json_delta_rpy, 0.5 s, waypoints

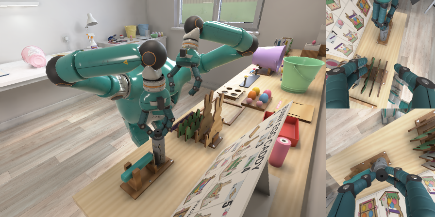R 495 -251 921, 0 0 -100, 13 99 0, 19, tips 0 -18 145, 12 18 147, -12 18 147. L 413 -88 989, 28 -42 -86, -86 -51 -3, 59, tips 0 39 145, 12 -37 146, -12 -37 146. Base. Camera 883 -472 1261, -73 46 -50, 55 84 -3

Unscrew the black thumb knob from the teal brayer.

{"right": {"position": {"x": 3.7, "y": -0.9, "z": -0.2}, "rotation": {"roll": -0.2, "pitch": -0.1, "yaw": 63.1}, "grip": 0.03, "thumb": {"thumb_x": 0.0, "thumb_y": 11.3, "thumb_z": -4.2}, "index": {"index_x": 0.0, "index_y": -11.9, "index_z": -4.0}, "middle": {"middle_x": 0.0, "middle_y": -10.2, "middle_z": -3.1}}, "left": {"position": {"x": -0.3, "y": -0.5, "z": -0.2}, "thumb": {"thumb_x": 0.0, "thumb_y": 0.0, "thumb_z": 0.1}, "index": {"index_x": 0.0, "index_y": -0.3, "index_z": 0.0}, "middle": {"middle_x": 0.0, "middle_y": -0.2, "middle_z": 0.0}}, "base": {"forward": -0.2, "left": 0.0, "turn_left": 0.0}}
